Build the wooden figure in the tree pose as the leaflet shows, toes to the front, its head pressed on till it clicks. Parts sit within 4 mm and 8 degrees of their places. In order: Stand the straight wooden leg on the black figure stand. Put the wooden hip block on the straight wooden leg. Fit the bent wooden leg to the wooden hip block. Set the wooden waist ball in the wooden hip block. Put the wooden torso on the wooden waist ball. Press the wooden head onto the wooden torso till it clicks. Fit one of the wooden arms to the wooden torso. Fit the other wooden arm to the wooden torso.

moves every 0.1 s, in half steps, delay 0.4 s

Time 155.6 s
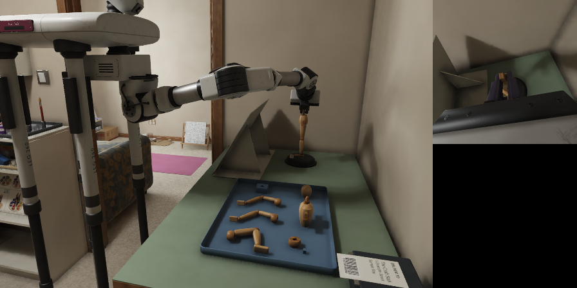C516 R596561588520566572596501473018e515521488

hold
R492488478
R486478454502502500500
R488478440504504500500e468488452
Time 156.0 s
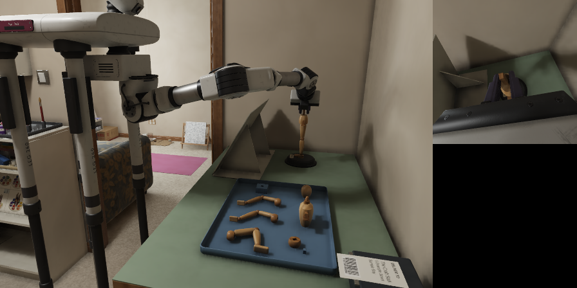C516 R596561588520566572596501473019e515521488

R490492444508508498500
R496508452512512498500
R500518454518518498500
R502524450522524498500
R500528442524528498500
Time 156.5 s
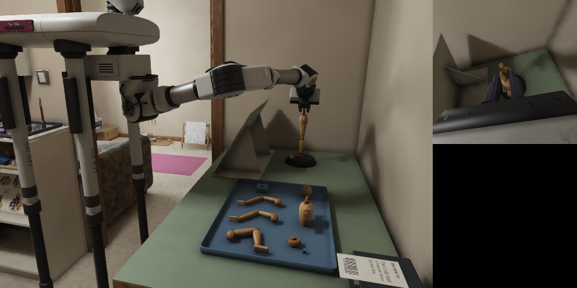C516 R594558581521565573596501471019e511520482

R496528440526530498500
R494524442526532498500
R492522444526534498500
R492518444524534500500
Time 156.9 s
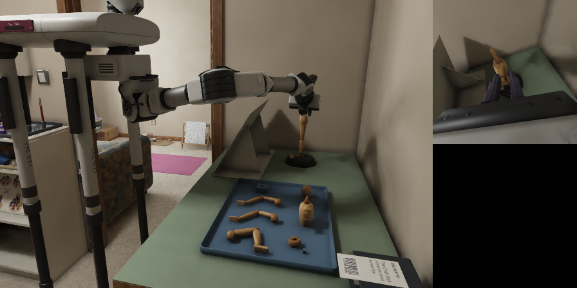C516 R594561571531557576592504460019e504523470

R492516444524532502500
R492514446522532502500
R490514446522534502500
R490512446522536502500
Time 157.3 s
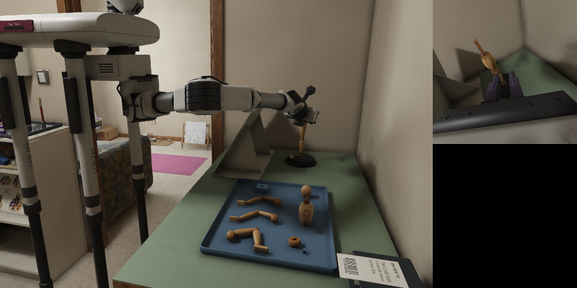C516 R593566559549542576580511442019e493529459

R490514446520536504500
R490516446520536506500
R488518444518536506500
R488518444518536506503
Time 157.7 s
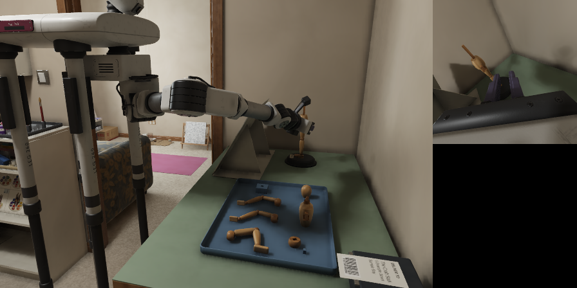C516 R592570548566531568564523427019e485527452

R488520444516536508500
R488522444514536510500
R486524442512538510500e488488498
R484528442512538510500e486508490
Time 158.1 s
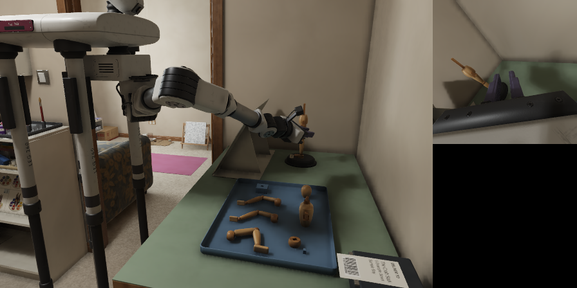C516 R589573536581525553543536417019e479520451

R480530442512538510500e486520486
R480532440510538510500e488520486
R476532440508538512500e492512492
R474534440506538512500
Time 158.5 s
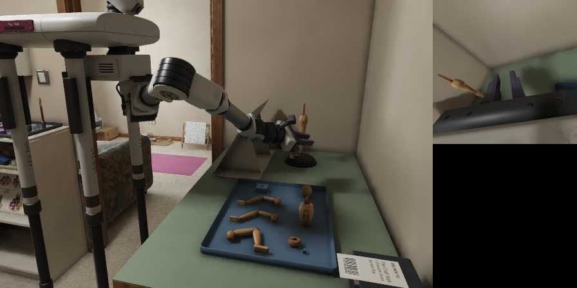C516 R587577524591525533519547414022e477516451

R470534440504540512500e498502498
R468536438502540514503e494522490
R466534438500540514500e496522492
R464532438498538514500
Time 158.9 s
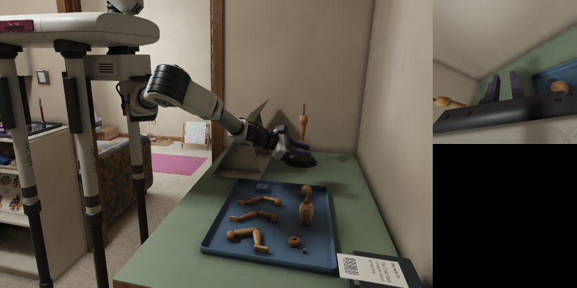C516 R583583512595531510492554416022e474520448

R460530438496538514500
R458528438496538514500
R456526438494540514500
R454524440492538514500
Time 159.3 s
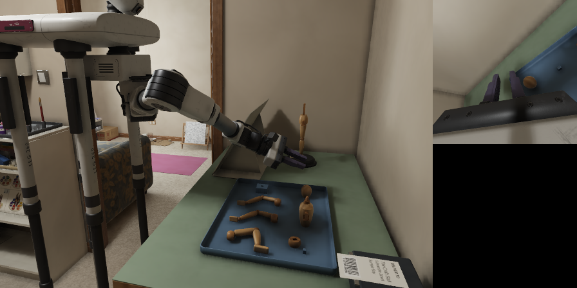C516 R576590499591539485464553423022e473523447

R452518440488538514500
R452514440488538514500e516496508
R452512440488538514500e516494508
R450510438486536514500
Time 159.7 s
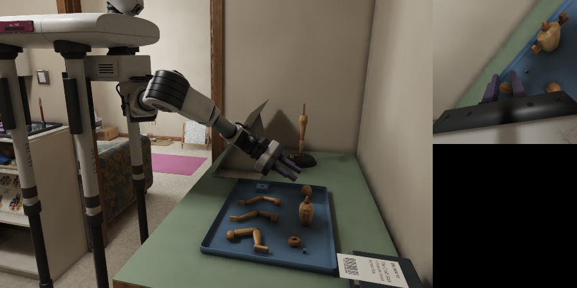C516 R568596487579546461440546434025e474523447

R450508438486536516500
R450504438486536516500
R450504438486536516500
R450506436486536516500
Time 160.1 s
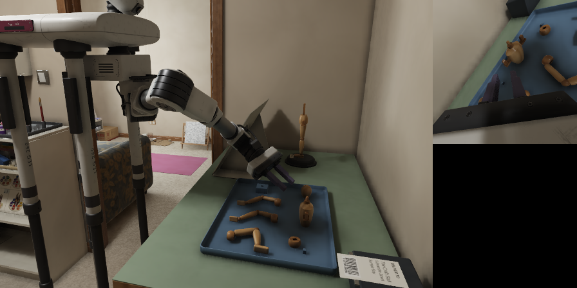C516 R558599474561549438421535450025e476522449

R450510432488536518500
R448514430490536518500e496506496
R448518428494534518500e494510496
R450520432496532518500e490512492
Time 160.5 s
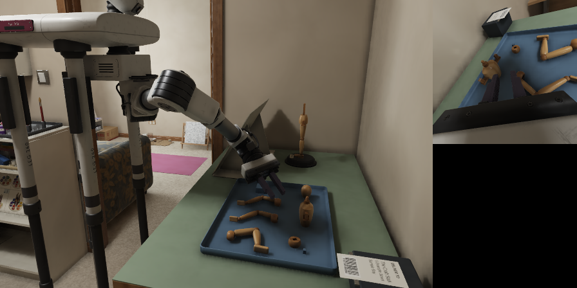C516 R547600462538548421408522468025e477523449

R456518444498526516500e490514492
R466514460498520512500
R482508478
hold
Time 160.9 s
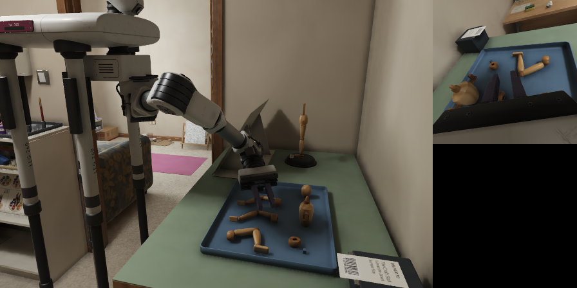C516 R537603447512545411401508491025e476525448

hold
R500500502
hold
R500500500
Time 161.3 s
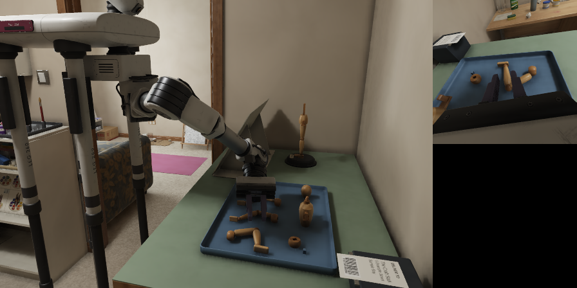C516 R530606438495544410400500506025e474527447

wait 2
R500514482
R500530462
R498540452498502502500
R496536454
R498528466
R498520476
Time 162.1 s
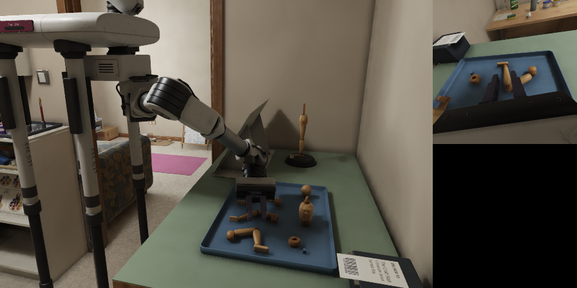C516 R530607437495544410400500505025e474528446

R500510488
R500504494
hold
R500500500500500500475
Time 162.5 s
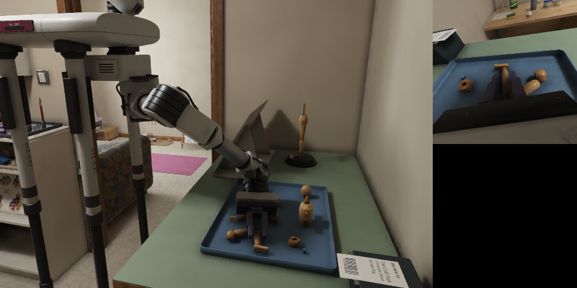C516 R529614428494543410400499507025e473532445

hold
hold
hold
hold
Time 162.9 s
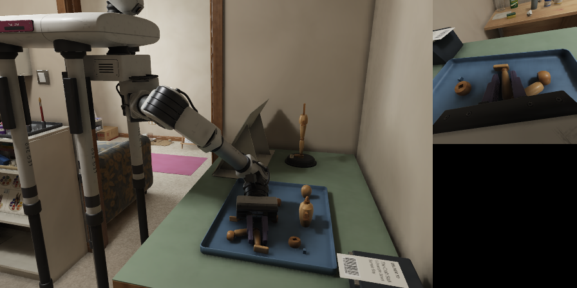C516 R529615427494543410400499506025e472533445

hold
hold
hold
R502478502500498500500
R506456506500494502500
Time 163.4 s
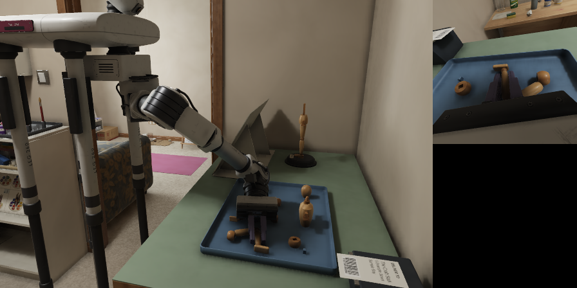C516 R529615427494543410400499506017e472533445

R512450514502488504500e496454508
R520460522502482506500
R528464532500474508500
R534464540498468510500
R538460546496464512500e494476504
R540458548496462510500e486486498
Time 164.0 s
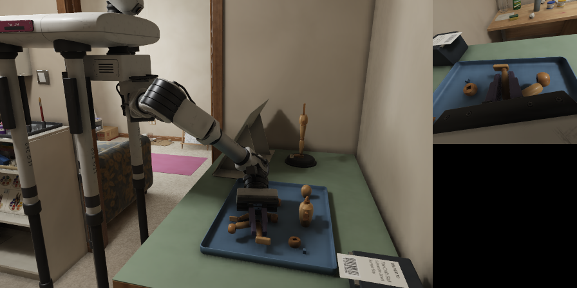C516 R531609428497543410400498502017e471527445

R540458546494460510500e480494494
R538458546492460510500e484492496
R538462548490460508500e484500494
R538464548488462508500e490500496
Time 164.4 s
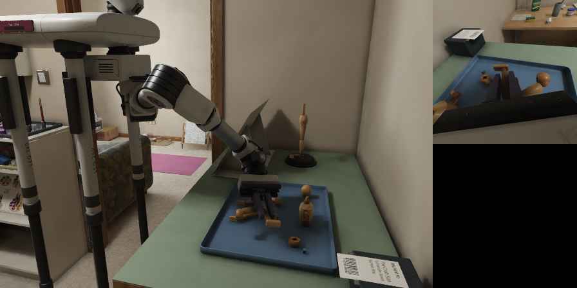C516 R537601436513543411402491481017e471520447

R538468546488462508500e488508494
R538468546488462508500e488500496
R536472548486462506500e486508492
R536472550484462506500e490506494
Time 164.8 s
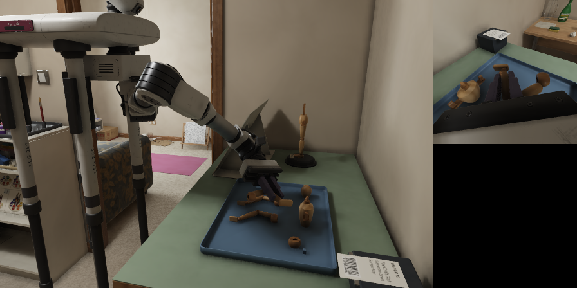C516 R545593446535540415412483456017e468519446

R536478550484462506500e490516492
R538478550484462506500e494508496
R536484552484462506500
R536484554484462506500e500494502
